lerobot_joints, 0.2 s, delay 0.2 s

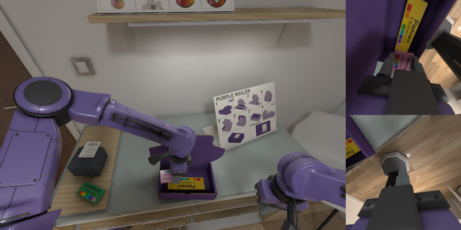R joints 145 62 39 140 -49 -87 90, 338 -211 972, 0 0 -100, 0 -100 0, 0. L joints 121 25 55 115 -47 -79 30, 401 81 926, -3 9 -100, -93 -36 0, 49. Torso joints 742. Base. Head 14 41. Camera 132 21 1467, 74 19 -65, 24 -97 0
{"right_j1.pos": 145.0, "right_j2.pos": 61.5, "right_j3.pos": 39.3, "right_j4.pos": 140.2, "right_j5.pos": -48.9, "right_j6.pos": -86.6, "right_j7.pos": 90.5, "right_grip.pos": 0, "left_j1.pos": 121.3, "left_j2.pos": 24.8, "left_j3.pos": 55.3, "left_j4.pos": 115.3, "left_j5.pos": -47.2, "left_j6.pos": -79.2, "left_j7.pos": 29.8, "left_grip.pos": 52, "t1.pos": 742.2, "forward.pos": 0.0, "left.pos": 0.0, "turn_left.pos": 0.0, "pan.pos": 14.1, "tilt.pos": 40.5}

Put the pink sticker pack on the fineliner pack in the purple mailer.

{"right_j1.pos": 145.0, "right_j2.pos": 61.3, "right_j3.pos": 39.4, "right_j4.pos": 140.2, "right_j5.pos": -48.8, "right_j6.pos": -86.5, "right_j7.pos": 90.6, "right_grip.pos": 0, "left_j1.pos": 116.1, "left_j2.pos": 13.7, "left_j3.pos": 59.7, "left_j4.pos": 104.1, "left_j5.pos": -45.5, "left_j6.pos": -80.4, "left_j7.pos": 24.7, "left_grip.pos": 50, "t1.pos": 742.2, "forward.pos": 0.1, "left.pos": 0.0, "turn_left.pos": 0.0, "pan.pos": 14.1, "tilt.pos": 40.5}
